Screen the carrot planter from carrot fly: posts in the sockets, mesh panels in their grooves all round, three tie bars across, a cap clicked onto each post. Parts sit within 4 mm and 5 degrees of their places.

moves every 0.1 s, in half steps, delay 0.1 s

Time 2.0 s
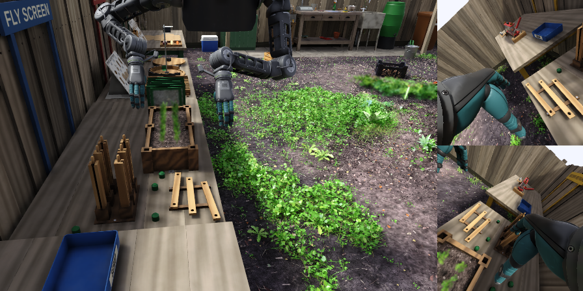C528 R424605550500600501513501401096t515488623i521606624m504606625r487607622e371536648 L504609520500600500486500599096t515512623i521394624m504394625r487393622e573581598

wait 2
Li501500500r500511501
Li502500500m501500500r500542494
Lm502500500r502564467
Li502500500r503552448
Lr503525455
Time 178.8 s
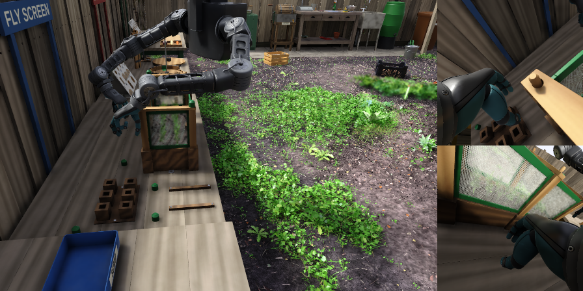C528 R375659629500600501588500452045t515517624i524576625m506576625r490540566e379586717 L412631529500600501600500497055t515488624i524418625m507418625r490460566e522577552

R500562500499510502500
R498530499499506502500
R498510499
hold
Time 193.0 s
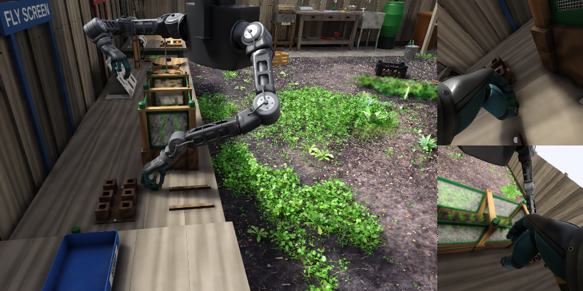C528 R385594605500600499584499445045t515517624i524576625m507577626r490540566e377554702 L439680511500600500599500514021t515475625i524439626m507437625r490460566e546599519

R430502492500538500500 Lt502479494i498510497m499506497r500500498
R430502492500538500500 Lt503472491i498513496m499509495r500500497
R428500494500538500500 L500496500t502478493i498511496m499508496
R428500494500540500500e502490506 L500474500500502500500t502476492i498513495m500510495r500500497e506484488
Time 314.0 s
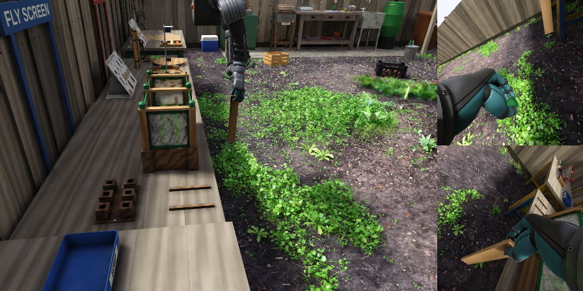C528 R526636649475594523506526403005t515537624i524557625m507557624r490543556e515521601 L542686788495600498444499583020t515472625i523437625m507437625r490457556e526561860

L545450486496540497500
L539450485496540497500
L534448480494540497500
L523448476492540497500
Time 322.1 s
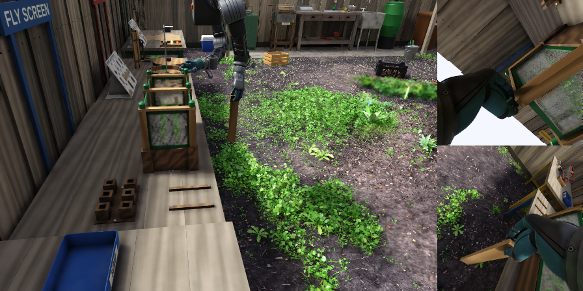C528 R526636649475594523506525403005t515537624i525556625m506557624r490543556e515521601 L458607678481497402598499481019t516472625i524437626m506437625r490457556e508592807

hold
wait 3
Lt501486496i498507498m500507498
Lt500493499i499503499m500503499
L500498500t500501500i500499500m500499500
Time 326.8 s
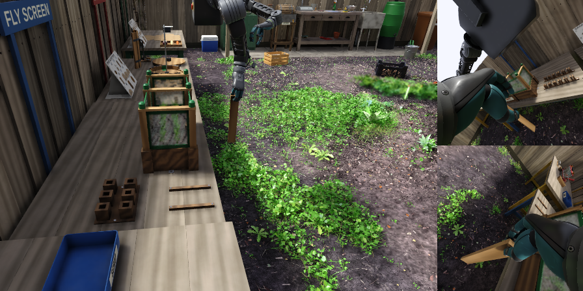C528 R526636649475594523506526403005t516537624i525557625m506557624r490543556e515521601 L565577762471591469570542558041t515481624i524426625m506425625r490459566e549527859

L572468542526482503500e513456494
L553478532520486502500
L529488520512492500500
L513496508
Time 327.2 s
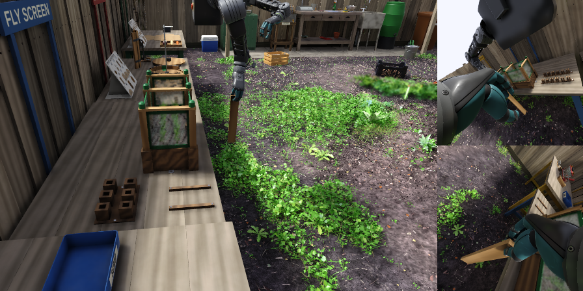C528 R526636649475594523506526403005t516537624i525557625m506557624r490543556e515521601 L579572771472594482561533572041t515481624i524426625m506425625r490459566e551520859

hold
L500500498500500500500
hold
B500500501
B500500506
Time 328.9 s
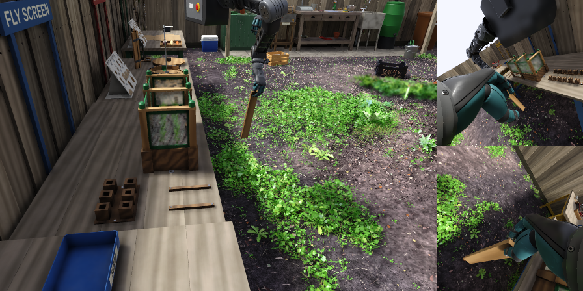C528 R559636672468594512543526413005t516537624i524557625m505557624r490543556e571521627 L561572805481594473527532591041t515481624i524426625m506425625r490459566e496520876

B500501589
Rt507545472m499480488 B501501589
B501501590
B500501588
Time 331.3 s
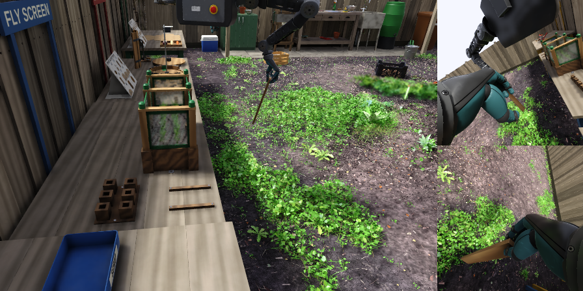C528 R588641744469594486591525468005t516537624i526557625m506557624r490543556e628527717 L495577840506594467456532584041t515481624i524426625m506425625r490459566e404525848

R500558502e501556504 L500560500e500552500
R500554500e500554502 L500554500e500552500
R500550500e500550500 L500550500e500550500
R500548500e500548498 L500548500e500550500
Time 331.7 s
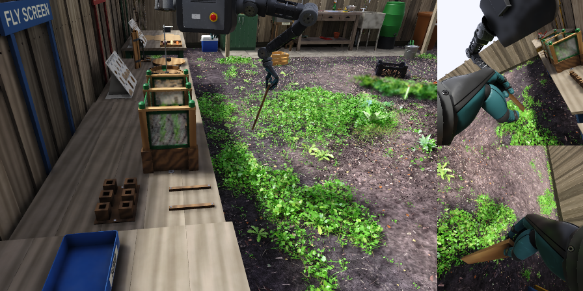C528 R588652744469594486591525468005t516537624i526557625m506557625r490543556e628538717 L495588840506594467456532584041t515481624i524426625m506425625r490459566e404535848

R500550500e500550500 L500550500e500550500
R500548500e500548498 L500548500e500550500
R500546500e500546498 L500546500e500548500
R500544500e500544498 L500544500e500546500
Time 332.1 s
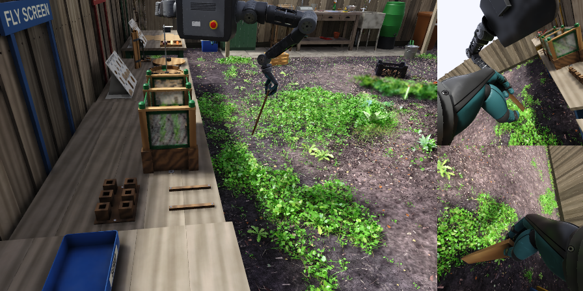C528 R588662744469594486591526468005t515537624i526557625m506557625r490543556e628548717 L495598840506594467456532584041t515481624i524426625m506425625r490459566e404545848

R500540500t507545472i493475486e500542500 L500542500e500542500
R500538500e500540498 L500540500e500542500
R502530500e501532496 L500532500e498538500
R500518500e499520496 L500518500e498524500
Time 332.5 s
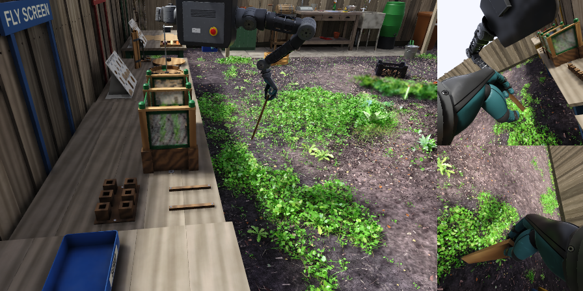C528 R588670744469594486591525468005t515537624i524557625m505557624r490543556e628556717 L495606840505594467456532584041t515481624i524426625m506425625r490459566e404554848

hold
hold
hold
hold
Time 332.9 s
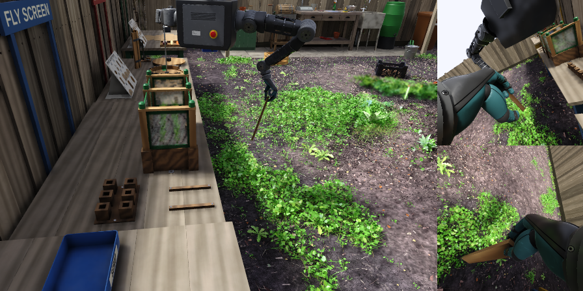C528 R588671744469594486591525469005t515537624i524557625m505557624r490543556e628556716 L495606840506594467456532584041t515481624i524426625m506425625r490459566e403555848

hold
R494492520500494508500
R488482541499488516500
R483474563501484522500
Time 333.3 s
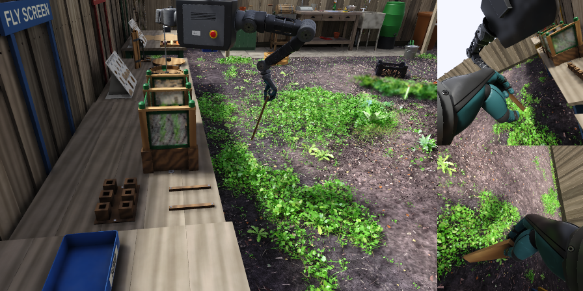C528 R587669748465592485591530472005t515537624i524557625m505557624r490543556e628556717 L495607840506594467456532584041t515481624i524426625m506425625r490459566e404555848

R480470570499482527500
R477470574500482529500
R477470574502482528500
R477470574504482528500
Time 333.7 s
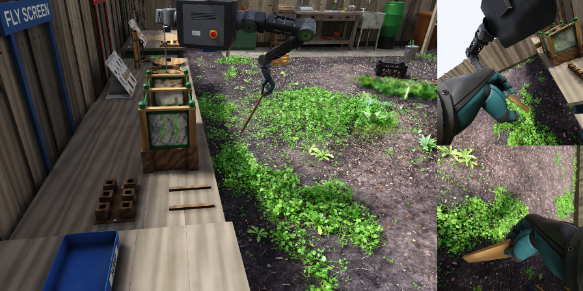C528 R582663762450585480587547482005t515537624i524557625m505557624r490543556e628556719 L495607840506594467456532584041t515481624i524426625m506425625r490459566e404555848

R477470574504482530500
R477470574504484530500
R477470574504484530500
R475470575505486532500
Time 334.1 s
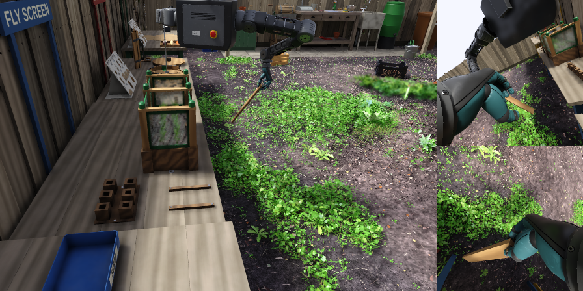C528 R576657777437574476577563494005t515537624i524557625m505557624r490543556e629559723 L495607840506594467456532584041t515481624i524426625m506425625r490459566e404555848

R474470573507486531500
R476472572507486531500
R474474569508486529500t506545472
R469476566510488529500
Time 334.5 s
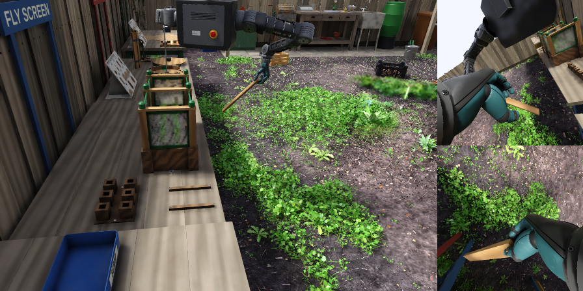C528 R571651791425560472562578504005t515537624i524557625m505557624r490543556e629563730 L495607840506594467456532584041t515481624i524426625m506425625r490459566e404555848

R464478561512488528500
R460484553512490528500
R457486548514490526500
R453490539515490523500
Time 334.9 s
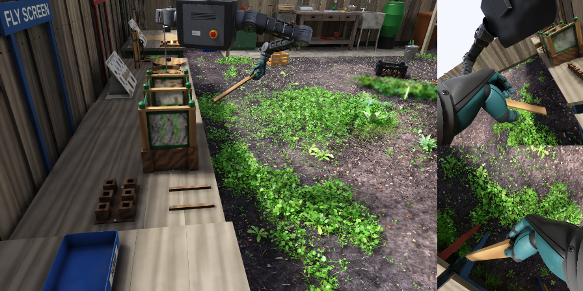C528 R563647803417548471546587515005t515537624i523557625m505557624r490543556e628568736 L495607840505594467456532584041t515481624i524426625m506425625r490459566e404555848

R450492535519492523500
R447496530519492521500
R446498524520494518500
R443502518520494518500
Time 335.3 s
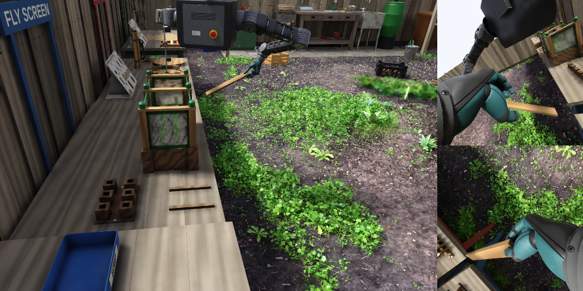C528 R552645809413541472533590529005t515536624i523557625m505557624r490543556e627572740 L495607840506594467456532584041t515481624i524426625m506425625r490459566e404555848

R442504514520494516500
R441504512522494516500
R440506508521494514500e492518510
R440508505521496514500e492518510
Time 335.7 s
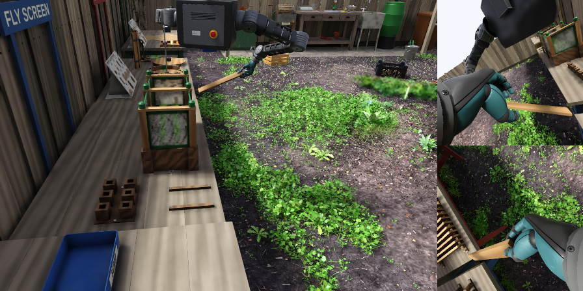C528 R540646812411536473522587543005t515536624i523557625m505556624r490543556e625577742 L495607840506594467456532584041t515481624i524426625m506425625r490459566e404555848

R439508503521496512500
R441508500521496512500
R441508502523496512500m500481490
R441510502522498510500
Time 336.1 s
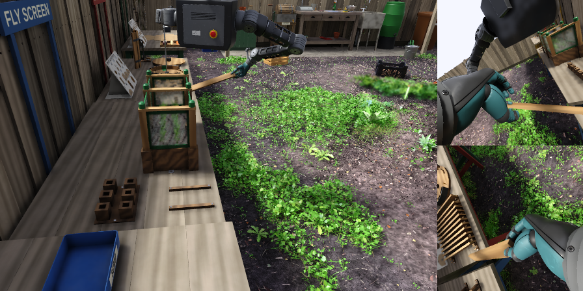C528 R528648812409533475514581557005t514536624i523557625m505556624r490543556e623582743 L495607840505594467456532584041t515481624i524426625m506425625r490459566e404555848

R441508502522498510500
R441508500521496512500
R441508502521496512500
R439510503520496510500
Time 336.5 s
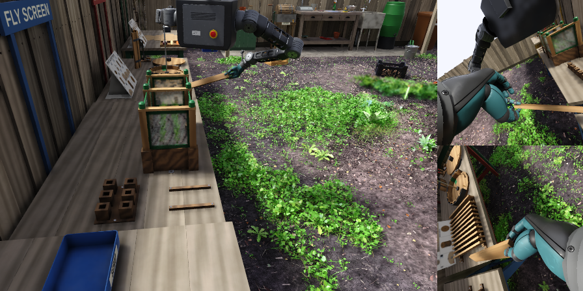C528 R516650813407530478507572569005t514536624i523557625m504556624r490543556e619588745 L495607840506594467456532584041t515481624i524426625m506425625r490459566e404555848

R441510502522498510500
R441510502522498510500
R441508502523498512500
R439508503523498512500
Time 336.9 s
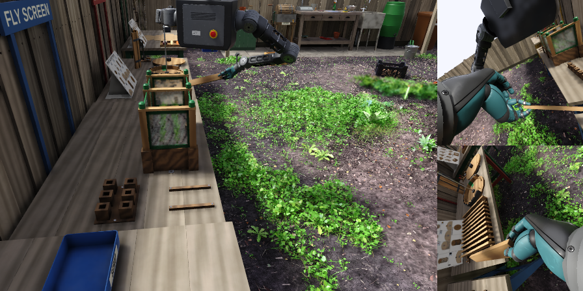C528 R504652813406528480502561579005t514536624i523557625m504556624r490543556e614596746 L495607840506594467456532584041t515481624i524426625m506425625r490459566e404555848

R441508502522498510500e469536509
R441508502522498510500
R441508502520498510500
R441510502520498510500
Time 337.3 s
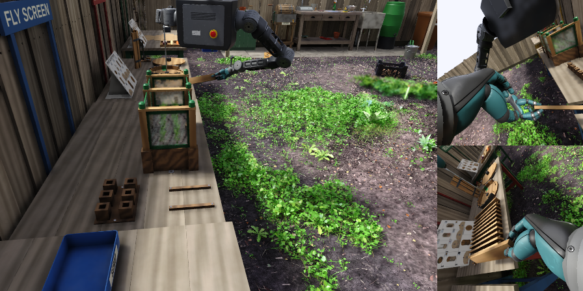C528 R493654814405525482497548588005t514536624i523557625m504556624r490543556e607604748 L495607840506594467456532584041t515481624i524426625m506425625r490459566e404555848

R441510502522498510500
R441510502522498510500
R441510502522498508500
R441508502522500508500
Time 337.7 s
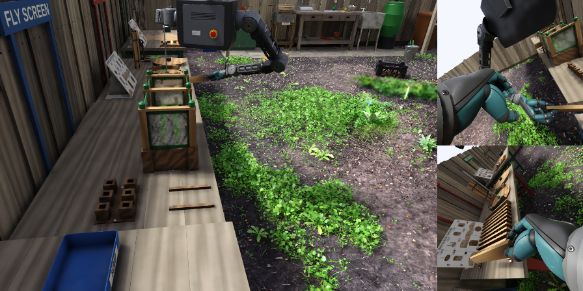C528 R481656814404522484492534594005t514536624i523557625m504556624r490543556e598611749 L495607840505594467456532584041t515481624i524426625m506425625r490459566e404555848

R441508502522500510500
R441508502522498510500
R441510502522498510500
R439510503522500508500t506545472i495474487
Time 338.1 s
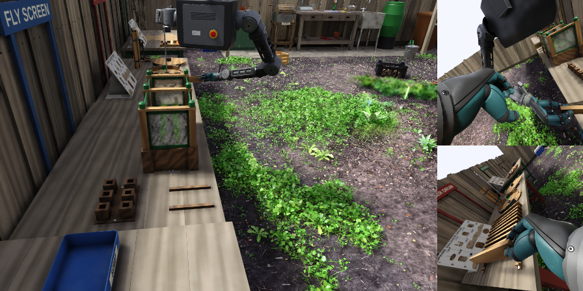C528 R469658815403519486490518598005t514536624i523557625m504556624r490543556e589616752 L495607840505594467456532584041t515481624i524426625m506425625r490459566e404555848

R441510500522500508500
R445508501520500508500
R458506503518500506500
R474502501511500504500
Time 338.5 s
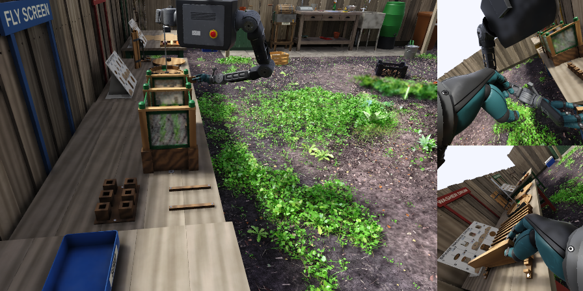C528 R458659815402517489489504599005t513537624i523556625m504557624r490543556e580620756 L495607840505594467456532584041t515481624i524426625m506425625r490459566e404555848

hold
hold
hold
R500500502498500502500
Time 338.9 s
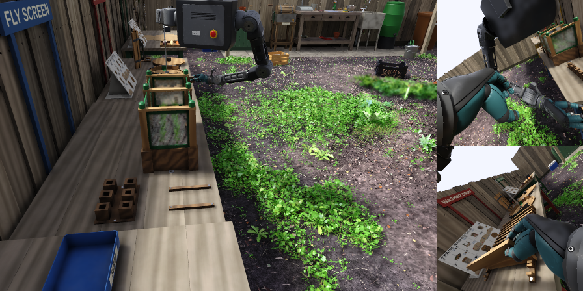C528 R457660815402517489489502599005t512537624i523556625m504558625r490543556e578621756 L495607840506594467456532584041t515481624i524426625m506425625r490459566e404555848

hold
hold
Ri495475486m501479488
hold
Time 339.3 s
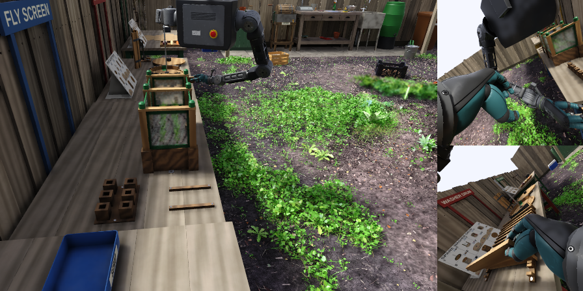C528 R457660815402516489489502599005t512537624i523556625m504558625r490543556e579621756 L495607840506594467456532584041t515481624i524426625m506425625r490459566e404555848

hold
R498498500
hold
hold
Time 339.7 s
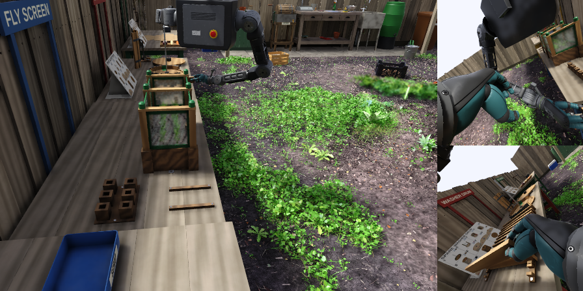C528 R456659815402516489489502599005t512537624i523556625m505558625r490543556e578621756 L495607840506594467456532584041t515481624i524426625m506425625r490459566e404555848

R498500500
hold
Rt510545472i495475486
R498506500
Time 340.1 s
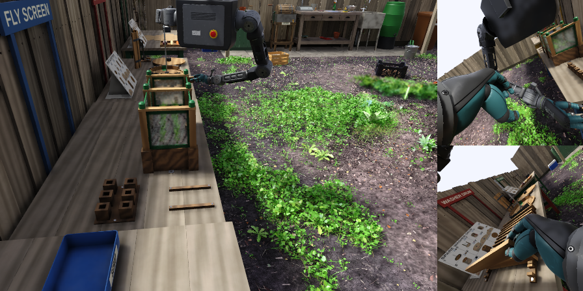C528 R456660815402516489489502599005t512537624i523556625m505558625r490543556e578621756 L495607840506594467456532584041t515481624i524426625m506425625r490459566e404555848

R496518501496502501500
R494528501494504501500
R494532499494504501500
R492532500494504501500
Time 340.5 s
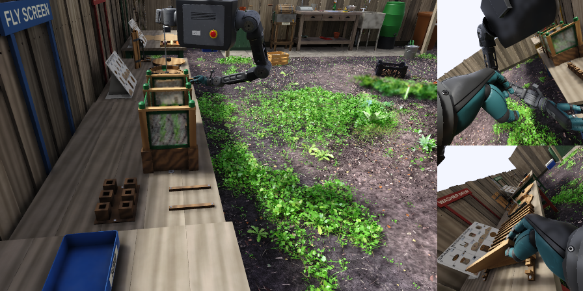C528 R455664816402516490491505599005t512537624i523556625m505558625r490543556e576622756 L495607840506594467456532584041t515481624i524426625m506425625r490459566e404555848

R492532500494504501500
R492532502492504502500
R494532501494504501500
R494530501494502501500
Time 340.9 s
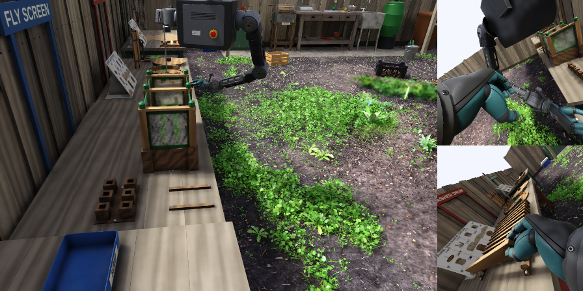C528 R454671816401515492494509599005t512537624i523556625m505558625r490543556e572623757 L495607840506594467456532584041t515481624i524426625m506425625r490459566e404555848

R494528499494502501500
R494520501496502501500
R498510500498502500500t511545472
R500504500
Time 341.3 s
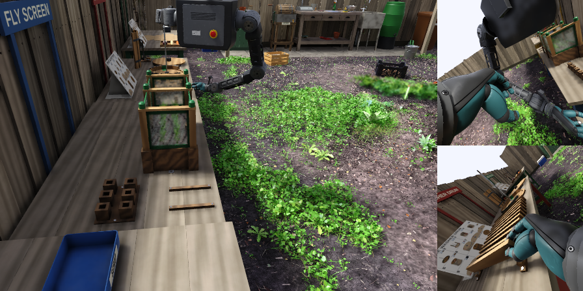C528 R453675816401514493495512599005t512537624i523556625m505558625r490543556e569624757 L495607840505594467456532584041t515481624i524426625m506425625r490459566e404555848

hold
hold
hold
R498500500
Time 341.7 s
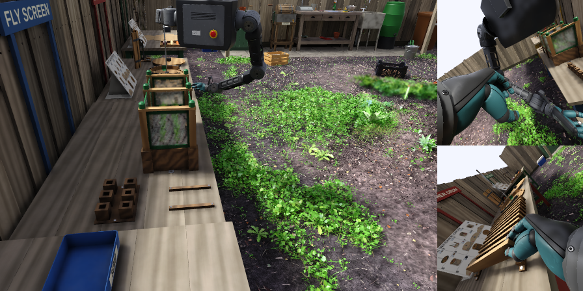C528 R453675816401515493495512599005t512537624i523556625m505558625r490543556e569624757 L495607840506594467456532584041t515481624i524426625m506425625r490459566e404555848

R498502500502498502500
R498506500
R498508502502498502500
R498510500
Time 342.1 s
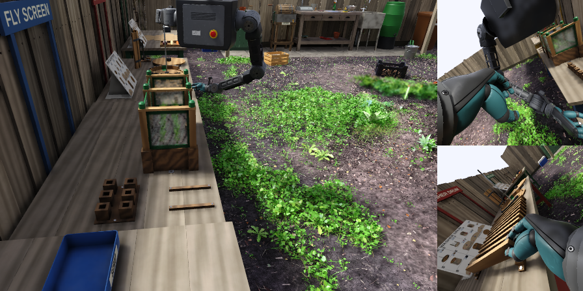C528 R453676816401515492494511599005t512537624i523556625m505558625r490543556e569623759 L495607840506594467456532584041t515481624i524426625m506425625r490459566e404555848

R500508500
R500510500
R500510500t512545471i495474485m500478487
R500510500
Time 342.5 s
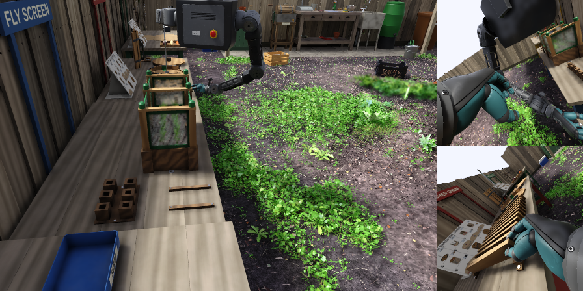C528 R453678816401515492494510599005t513537624i523556625m505558625r490543556e567623760 L495607840506594467456532584041t515481624i524426625m506425625r490459566e404555848

R500508500
R500510500
R500510500498500502500
R500510500499500504500
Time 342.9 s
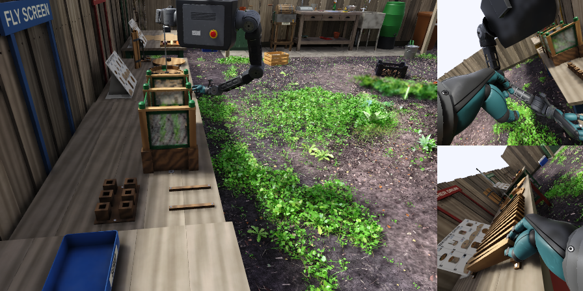C528 R453680816401514492494511599005t513537624i523556625m505558624r490543556e566623761 L495607840506594467456532584041t515481624i524426625m506425625r490459566e404555848

R500510500
R502510500501500504500
R500510500
R500510500498500502500
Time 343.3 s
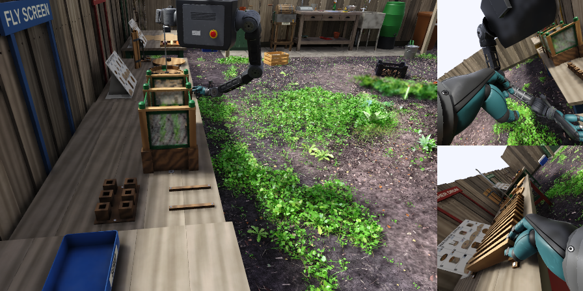C528 R453682816401512492494510599005t513537624i523556625m505558624r490543556e565623762 L495607840506594467456532584041t515481624i524426625m506425625r490459566e404555848

R500508500498500502500
R502508500
R500508500501500504500
R500500500500500500500
